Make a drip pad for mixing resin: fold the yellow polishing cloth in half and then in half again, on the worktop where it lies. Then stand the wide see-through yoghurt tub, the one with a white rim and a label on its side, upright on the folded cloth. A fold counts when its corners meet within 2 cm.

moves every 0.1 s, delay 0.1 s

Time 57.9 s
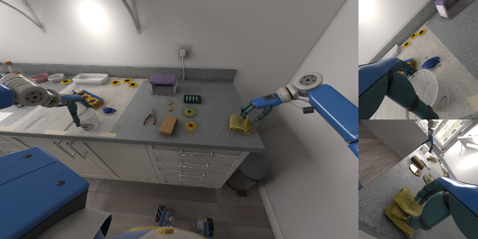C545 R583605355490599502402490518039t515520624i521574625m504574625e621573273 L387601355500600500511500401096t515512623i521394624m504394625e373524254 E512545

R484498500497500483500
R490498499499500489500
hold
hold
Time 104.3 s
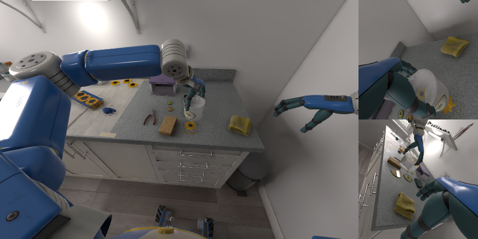C545 R598582328480596517426474561083t511492624i521591626m504591626e636553227 L518582355500600500434500425082t515500624i521403625m504403626e418541327 E512545

L553499499501510499500e548500511
L553499498500510499500
L554498498500510499500
L554498499501510500500
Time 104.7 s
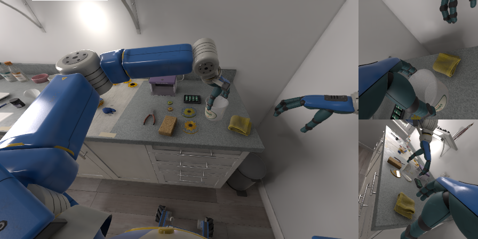C545 R598582328480596517426474561083t511492624i521591626m504591626e635553227 L541582355500600500424500435082t515500624i521403625m504403626e439541332 E512545

L553499499501510500500
L549501499500510499500t501492501i499506501m500502500
L542505499500509499500
L527514499501506499500
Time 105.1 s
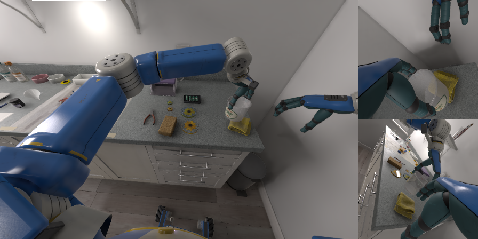C545 R598582328480596517426474561083t511492624i521591626m504591626e635553227 L564583355499600500415499448082t515500624i521403625m504403626e461543332 E512545

L513521499e512510497
L503522499
L499517500
L499511499
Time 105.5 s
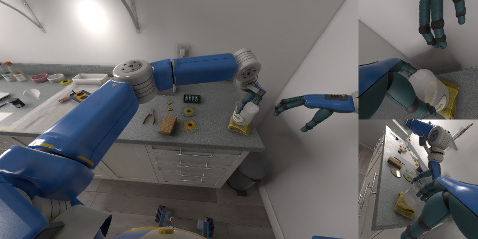C545 R597581328480596517426474561083t511492624i521591626m504591626e635552227 L572590355500600500412500452082t516500625i521403625m504403626e468546330 E512545

L502506499
L504504499
L504503500
L503502500
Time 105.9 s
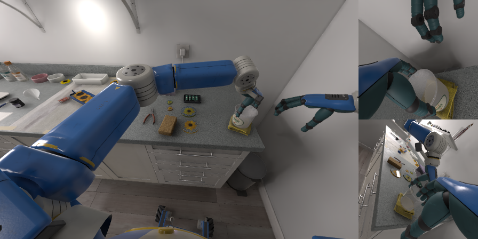C545 R598581328480596517426474561083t511492624i521591626m504591626e635552227 L574594355500600500412500452082t516500625i521403625m504403626e469549330 E512545

L502502500
L502502500
L501502499
hold
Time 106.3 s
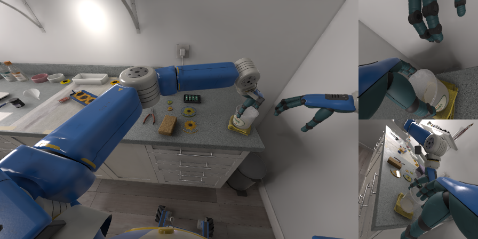C545 R598581328480596517426474561083t511492624i521591626m504591626e635552227 L575596355500600500412500452082t516500625i521403625m504403626e471550330 E512545

hold
L498500500
hold
Rt504499501i500509500m500512500 L499498500
Rt504495499i500512499m500516499 L499490500
Rm500514499 L498480499
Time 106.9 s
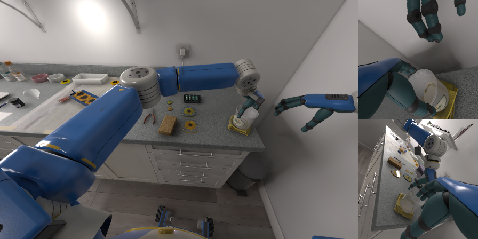C545 R598581328480596517426474561086t511492624i521593626m504592626e635552227 L576596355500600500412500452082t516500625i521403625m504403626e472550330 E512545

Ri500507498 L491470499
Ri500504499m500502500 L482466499t499492500i500506501m500502499
L467475498e472488507
L455488498e457492508
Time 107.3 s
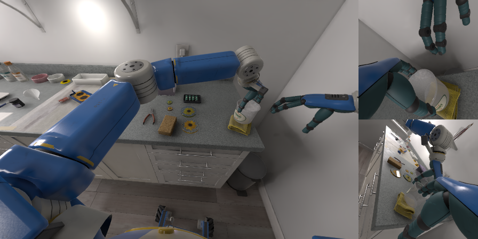C545 R597581328479596517426473561096t515488623i521605624m504606625e635552227 L572586355500600501412500452082t516500625i521403625m504403626e468545330 E512545

L448495499
R497500500 L448498499
R494503506500498499500 L449497498
R488509513500496499500 L451497498
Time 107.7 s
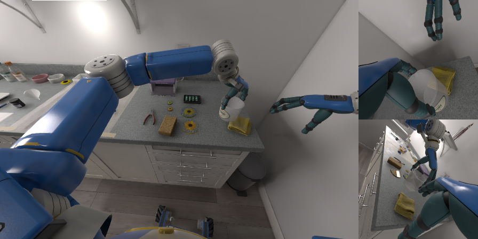C545 R597582329480596517426474561096t515488623i521606624m504607625e635553227 L553583355500600501412501452082t515500624i521403625m504403625e448544333 E512545

R481515522499494499500 L454497499
R475520528499492499500 L459498499
R472522532499491499500 L467498499
R471524533500490498500 L475498499
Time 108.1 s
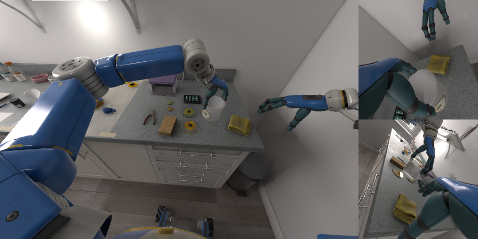C545 R589590339479597513419475553096t515488623i521606624m504606625e633566246 L532583354500600501412501452082t515500624i521403625m504403625e426545330 E512545

R471525532500490498500 L487498499t501492501
R473528529500490499500
R482531520500494499500e485516527
R490533510e491514512
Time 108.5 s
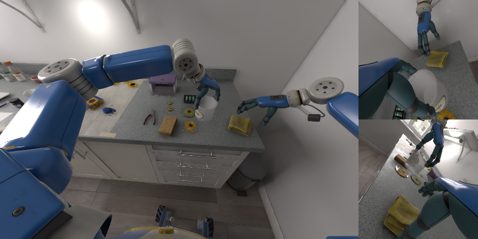C545 R579600351479597510412477542096t515488623i521606624m504606625e628573260 L527583354500600500412500452082t515500624i521403625m504403625e424545329 E512545

R496527503e495512503 L499498498
R498520499
R500509499
R500503499
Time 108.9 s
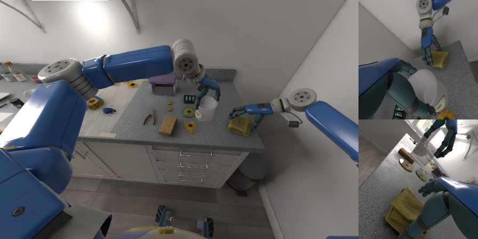C545 R576613354480597509411478541096t515488623i521606624m504607625e625578263 L527583354500600500412500452082t515500624i521403625m504403625e424545329 E512545

hold
hold
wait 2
R498497499
L498499499
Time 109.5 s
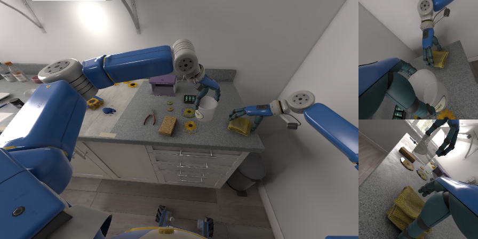C545 R576614354480597510412478541096t515488623i521606624m504607625e625579263 L527583354500600500412500452082t515500624i521403625m504403625e424545329 E512545

hold
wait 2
Ri500498501m500496501
Ri501496501
Rm500496500
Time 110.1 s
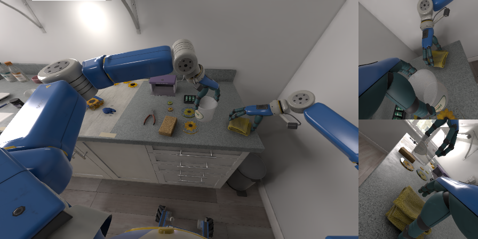C545 R576614354480597510412478541096t515488623i521606624m504606625e625579263 L527583354500600500412500452082t515500624i521403625m504403625e424546329 E512545

Ri501496501m500496500
Ri500496501m500496500
Ri500496501m500496500
Ri500496501m500496500
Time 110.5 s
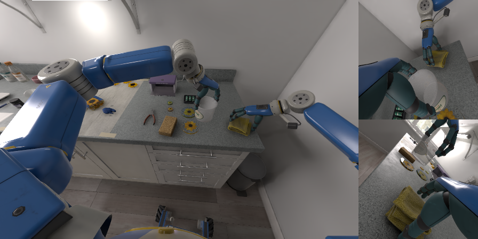C545 R576614354480597510412478541096t515487623i522600626m504600626e625579263 L527583354500600500412500452082t515500624i521403625m504403625e424546329 E512545

Ri500496501m500496500
Ri500496501m500496500
Ri500496501m500496500
Ri500496501m500496500
Ri500496501m500496500
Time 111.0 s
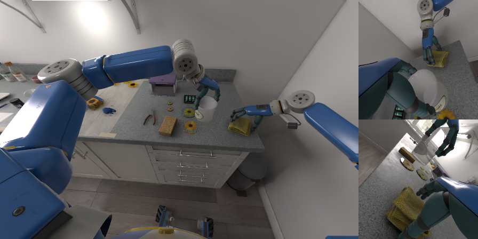C545 R576614354480597510412478541092t515487623i522594627m504595626e625579263 L527583354500600500412500452082t515500624i521403625m504403625e424546329 E512545

Ri500498500m500496500
Rm500496500
Rm500496500
Ri500498500m500496500
Ri500497500m500494499
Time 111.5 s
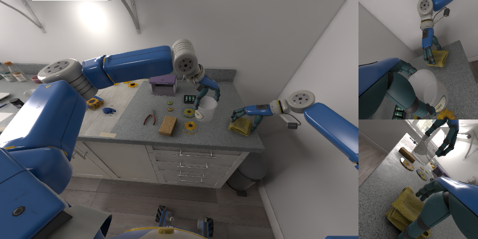C545 R576614354480597510412478541088t515487623i522591627m504589626e625579263 L527583354500600500412500452082t515500624i521403625m504403625e424546329 E512545

R498499500i500496500m500494499
R497500500m500494500
Ri499497500m500495500
Ri499497500m500496500
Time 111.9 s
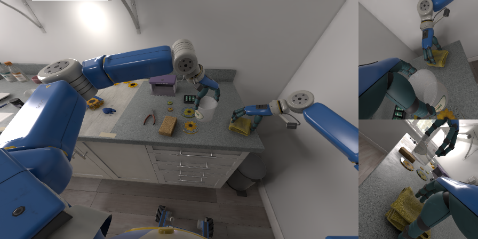C545 R576614354480597510412478541082t515487623i522587627m504582625e625579263 L527583354500600500412500452082t515500624i521403625m504403625e424546329 E512545

Rm500497500
Ri500498500
Ri500498500
hold
Ri500501499m500497500
Ri500497500
hold
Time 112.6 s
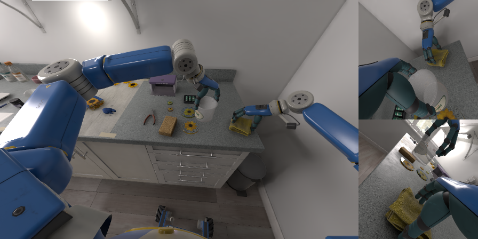C545 R576614354480597510412478541078t515487623i521584627m504577625e625579263 L527583354500600500412500452082t515500624i521403625m504403625e424546329 E512545

Ri500495500
Ri500498500
hold
Ri500499499
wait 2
Ri500497499
hold
Ri500497499
Ri500498500
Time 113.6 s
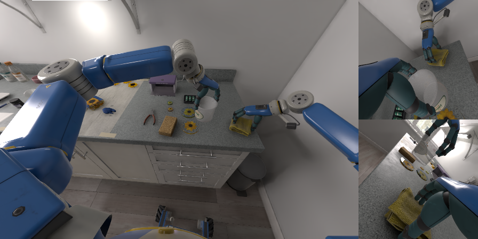C545 R576614354480597510412478541074t515487623i521576625m504575625e625579263 L527583354500600500412500452082t515500624i521403625m504403625e424546329 E512545

hold
R499497499
R499495499
R499493499
R499492499
R499490499
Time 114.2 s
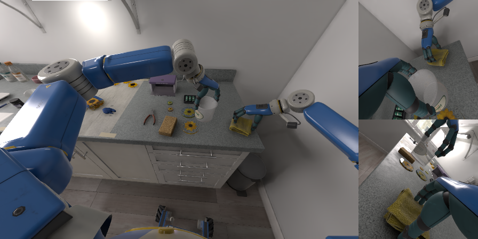C545 R576613354480597510412478541073t515487623i521575626m504575625e625579263 L527583354500600500412500452082t515500624i521403625m504403625e424546329 E512545

R499488499 Lt502492501m499502501
R499483499
R499478499
R500469497
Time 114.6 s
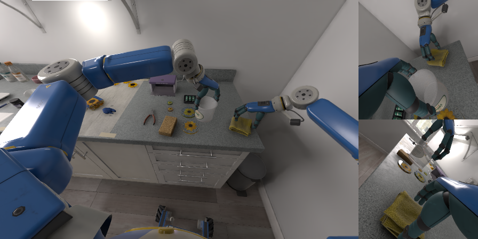C545 R576608354480597509412478541073t515487623i521575626m504575625e625577263 L527583354500600500412500452082t516500624i521403625m503403625e424546329 E512545

R504463493
R514465482500504501500 Lt499492501m500502500
R523470471501509501500e518480464
R528476463501511501500e519478453
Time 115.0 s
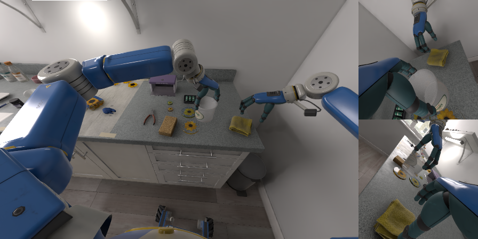C545 R579595351480597510413477543073t515487623i521575626m504575625e628571260 L527583354500600500412500452082t516500624i521403625m503403626e424545329 E512545

R530479462501511502500e515478451
R528482465500509502500e510478453
R525484469500508501500e507475457
R519487476500507501500
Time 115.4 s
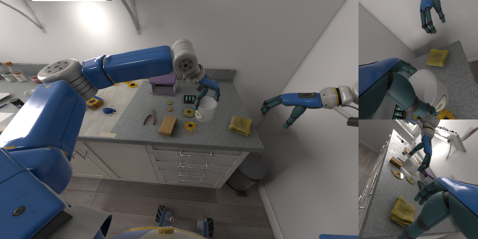C545 R591586336480597515421475556073t515487623i521575626m504575625e635561239 L527583354500600500412500452082t515500625i521403625m503403625e423546330 E512545

R513490482500505501500
R506493490
R501497496
hold
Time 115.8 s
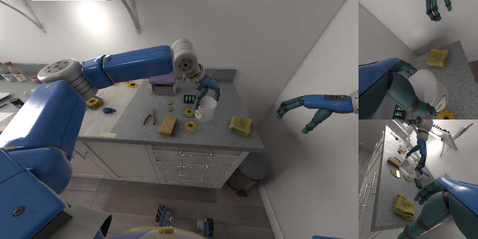C545 R598582329480596517426474562073t515487623i521575626m504575625e635553228 L527583354500600500412500452082t515500625i521403625m503403625e423545330 E512545

hold
hold
hold
R492504504500498499500t500506501i500525500m500524500
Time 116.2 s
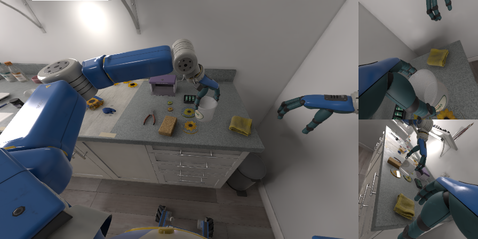C545 R598582328480596516426474561073t515487623i521575626m504575625e635553227 L527583354500600500412500452082t515500625i521403625m503403625e423546329 E512545

R484510510499496497500t500501500i500531499m500528501
R475516517498494496500t500499500m500527500
R470520521497492496500
R466523523497490496500
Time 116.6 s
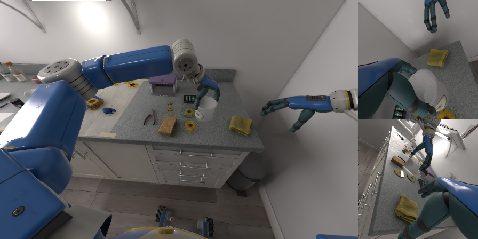C545 R590587334482598513421478557096t515488623i521605625m504603626e635558235 L527583354500600500412500452082t515500625i521403625m503403625e423545330 E512545

R465525524498489495500m500502499
R466527523498490495500 Lt499492500m501502500
R469529520498491495500
R479531513498494497500e489514523
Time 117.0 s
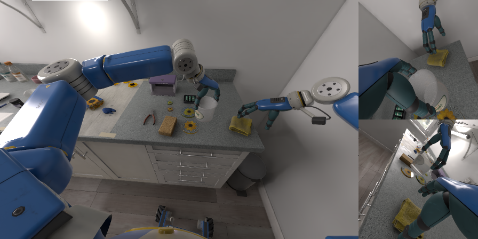C545 R577599344487599506411486544096t515487623i521606624m504606625e631568254 L527583354500600500412500452082t515500624i521403625m504403625e424545329 E512545

R490531505
R496526500
R499519498
R500508499
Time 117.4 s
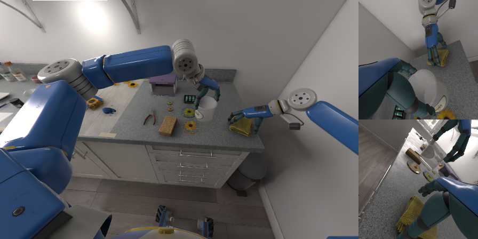C545 R573612346489599504410488541096t515487623i521606624m504606625e627574260 L527583354500600500412500452082t514500624i521403625m504403625e424545329 E512545

hold
hold
hold
R499498499t501502501i500497501m500495501
hold
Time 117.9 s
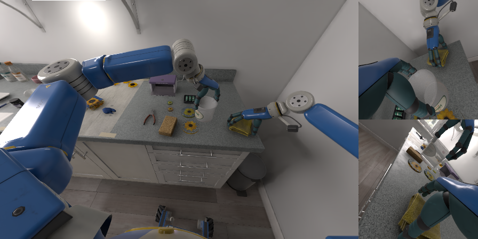C545 R573614346489599505410488541096t515488623i521606624m504606625e627575260 L527583354500600500412500452082t514500624i521403625m504403625e424545329 E512545

Rm500496500 Lt501492501
Rt500499499
Rt500498499i500499500m500499499
Rt500501500
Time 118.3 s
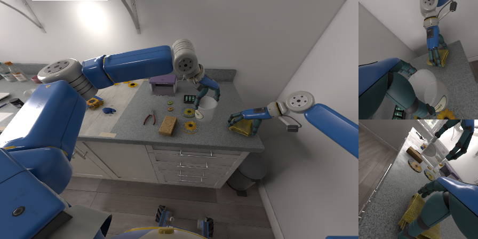C545 R573614346489599505410488541096t516489623i521602625m504601625e627575260 L527583354500600500412500452082t515500624i521403625m504403625e424545329 E512545

Rt501506501i500499500
Rt501507501i500499500
Rt501506501
hold
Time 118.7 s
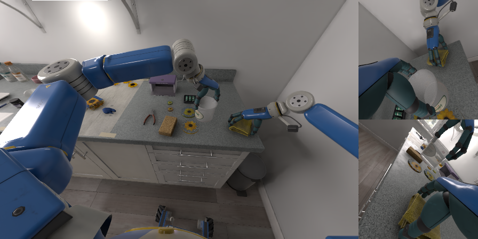C545 R573614346489599505410488541091t517495624i521601625m504601625e627575260 L527583354500600500412500452082t515500624i521403625m504403625e424545329 E512545

hold
R500498499
R501497498
R501495498
R500492498
R500489498
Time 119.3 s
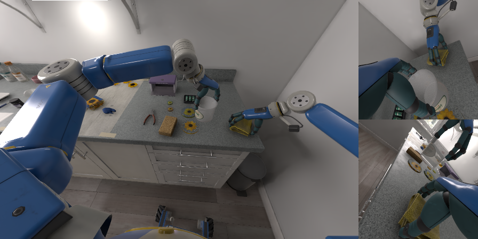C545 R573613346489599505410488541090t517496624i521601625m504601625e628575259 L527583354500600500412500452082t515500624i521403625m504403625e424545329 E512545

R500487498 Lt502492501
R500484499
R500480499
R502472497
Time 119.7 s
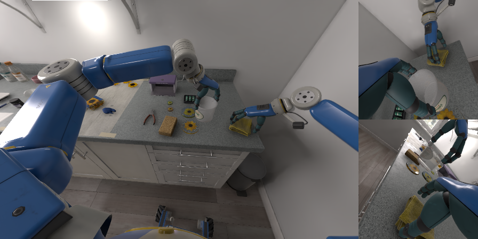C545 R574607346489599505410488541090t517496624i521601625m504601625e628572259 L527583354500600500412500452082t516500624i521403625m504403625e424545329 E512545

R505465494501501500500
R514466487502505502500
R525470480503508504500
R531475475503510505500e514481457
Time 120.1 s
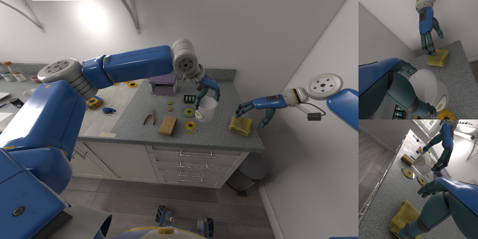C545 R577595343488599507411486544090t517496624i521601625m504601625e631567256 L527583354500600500412500452082t516500624i521403625m504403625e424545329 E512545

R533478474503511505500 Le501497500
R531480476502510505500 L499498499t499492501
R527482478502509504500
R520486483502507503500
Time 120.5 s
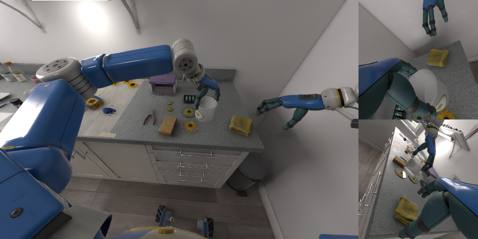C545 R591586334482598513420478556090t517496624i521601625m504601625e635558237 L527583354500600500412500452082t516500624i521403625m504403625e423545329 E512545

R514489488501504502500
R507494494500502501500
hold
hold
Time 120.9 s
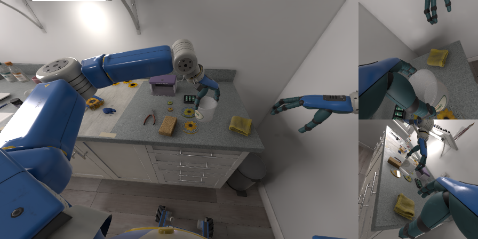C545 R598582329480597517425474561090t517496624i521601625m504601625e635552228 L527583354500600500412500452082t515500625i521403625m504403625e423545329 E512545

hold
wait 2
Rt505503501i500502499m500501500
Rt530519500i501510497m500509500
Rt553548488i503528486m500524497
